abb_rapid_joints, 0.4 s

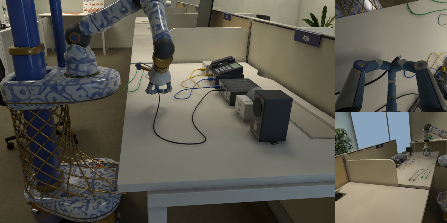R joints 5 57 -55 99 56 92 -121, 397 -182 811, -7 58 -81, 80 52 30, 1, tips 0 -9 133, 5 3 129, -8 6 133. Torso joints 457. Base. Camera 334 -1367 1195, 8 92 -37, 100 -9 0
MoveAbsJ [5.3,57.3,-54.6,99.0,56.2,91.5,-121.2], vmax, fine, tool0;
g_MoveTo 1.0;
Set_thumb [0.0,-8.9,132.8];
Set_index [5.3,3.5,129.4];
Set_middle [-8.2,6.2,132.9];
Set_torso [456.6];
Set_base [0.0,0.0,0.0];

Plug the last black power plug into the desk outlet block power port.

MoveAbsJ [-4.1,52.3,-55.6,109.2,65.2,88.7,-109.7], vmax, fine, tool0;
g_MoveTo 0.0;
Set_thumb [0.0,-1.3,127.6];
Set_index [0.4,0.4,125.4];
Set_middle [1.7,-1.1,124.8];
Set_base [0.1,0.0,0.0];
